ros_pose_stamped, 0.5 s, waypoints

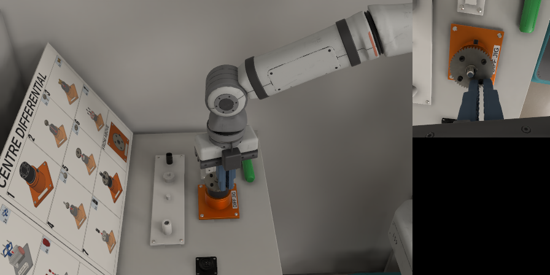R 567 -15 78, 0 0 -100, -97 -26 0, 5. Base. Camera 595 675 794, 1 -76 -65, -100 0 -2
pose: {position: {x: 0.5666, y: -0.0150, z: 0.0783}, orientation: {x: 0.794, y: -0.608, z: -0.002, w: 0.001}}
gripper: {position: 0.0054}
base: {forward: 0.0000, left: 0.0000, turn_left: 0.000}

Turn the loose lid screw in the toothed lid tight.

pose: {position: {x: 0.5677, y: -0.0162, z: 0.0784}, orientation: {x: 0.776, y: -0.630, z: 0.000, w: -0.001}}
gripper: {position: 0.0204}
base: {forward: -0.0003, left: 0.0000, turn_left: 0.000}
